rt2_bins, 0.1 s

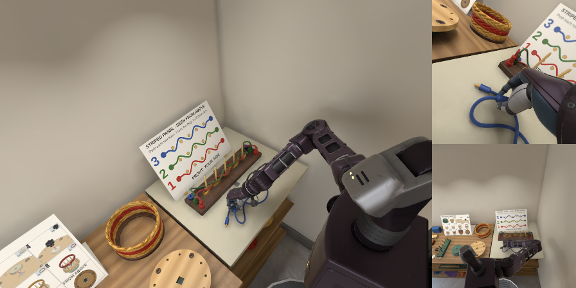R 429 -143 47, -4 20 -98, 98 19 0, 3, tips 8 27 104, 16 48 106, 6 36 55, -8 34 50, -18 34 45. Base. Camera 155 301 908, 43 -59 -68, -84 -53 -8

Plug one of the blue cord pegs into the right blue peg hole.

0 124 130 128 128 128 156 255 128 128 128 128 128 128 128 128 128 128 128 127 128 128 128 128 128 128
